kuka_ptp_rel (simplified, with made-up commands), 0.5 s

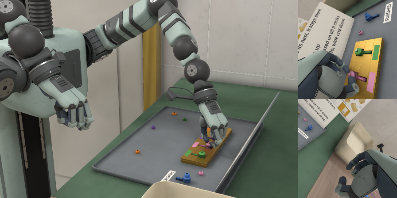R joints 162 60 50 116 74 -11 -38, 455 -308 175, 1 1 -100, 100 0 1, 10, tips 14 23 90, 14 56 92, 6 36 62, -8 34 55. L joints 126 12 41 87 25 -9 -37, 601 43 23, 0 0 -100, -87 50 1, 5, tips 15 -25 90, 15 -50 92, 5 -36 55, -8 -35 49. Torso joints 518. Base. Camera 1019 -879 549, -52 78 -36, 84 55 -1

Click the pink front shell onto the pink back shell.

R: GRIP(10.5)
L: PTP_REL {A1 0.53, A2 0.58, A3 0.09, A4 0.52, A5 -0.38, A6 -0.18, A7 -0.37}
L: GRIP(7.7)
L: SET_thumb({thumb_x 0.1, thumb_y -0.7, thumb_z 0.0})
L: SET_index({index_x -0.2, index_y 1.5, index_z 0.1})
L: SET_middle({middle_x 0.0, middle_y 0.1, middle_z 7.6})
L: SET_ring({ring_x 0.0, ring_y 1.3, ring_z 6.6})
